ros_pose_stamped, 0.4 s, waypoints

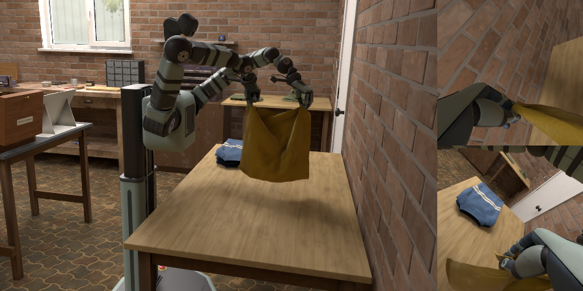R 382 12 1169, 1 0 -100, 27 96 0, 0, tips 12 35 103, 14 43 104, 6 37 53, -8 36 47. L 594 60 1169, 9 -6 -99, -84 53 -10, 0, tips 12 -38 105, 19 -45 106, 4 -38 103, -11 -38 102. Base. Camera 596 -1590 1438, -20 94 -26, 98 21 2
right_pose: {position: {x: 0.3816, y: 0.0123, z: 1.1688}, orientation: {x: 0.136, y: 0.991, z: -0.002, w: 0.006}}
right_gripper: {position: 0.0000}
right_thumb: {thumb_x: 0.0124, thumb_y: 0.0349, thumb_z: 0.1033}
right_index: {index_x: 0.0142, index_y: 0.0434, index_z: 0.1038}
right_middle: {middle_x: 0.0057, middle_y: 0.0375, middle_z: 0.0527}
right_ring: {ring_x: -0.0083, ring_y: 0.0365, ring_z: 0.0468}
left_pose: {position: {x: 0.5942, y: 0.0595, z: 1.1695}, orientation: {x: -0.484, y: 0.873, z: -0.045, w: 0.025}}
left_gripper: {position: 0.0000}
left_thumb: {thumb_x: 0.0124, thumb_y: -0.0385, thumb_z: 0.1045}
left_index: {index_x: 0.0189, index_y: -0.0453, index_z: 0.1064}
left_middle: {middle_x: 0.0041, middle_y: -0.0378, middle_z: 0.1033}
left_ring: {ring_x: -0.0110, ring_y: -0.0382, ring_z: 0.1018}
base: {forward: 0.0000, left: 0.0000, turn_left: 0.000}

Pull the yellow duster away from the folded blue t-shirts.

right_pose: {position: {x: 0.3527, y: 0.0449, z: 1.1615}, orientation: {x: 0.113, y: 0.994, z: -0.002, w: 0.006}}
right_gripper: {position: 0.0004}
right_thumb: {thumb_x: 0.0166, thumb_y: 0.0630, thumb_z: 0.0876}
right_index: {index_x: 0.0200, index_y: 0.0173, index_z: 0.0872}
right_middle: {middle_x: 0.0056, middle_y: 0.0377, middle_z: 0.0532}
right_ring: {ring_x: -0.0083, ring_y: 0.0366, ring_z: 0.0475}
left_pose: {position: {x: 0.5759, y: 0.0819, z: 1.1620}, orientation: {x: -0.452, y: 0.891, z: -0.037, w: 0.017}}
left_thumb: {thumb_x: 0.0174, thumb_y: -0.0710, thumb_z: 0.0852}
left_index: {index_x: 0.0152, index_y: -0.0220, index_z: 0.0943}
left_middle: {middle_x: 0.0042, middle_y: -0.0319, middle_z: 0.0997}
left_ring: {ring_x: -0.0110, ring_y: -0.0381, ring_z: 0.1018}
base: {forward: -0.0001, left: -0.0002, turn_left: 0.000}
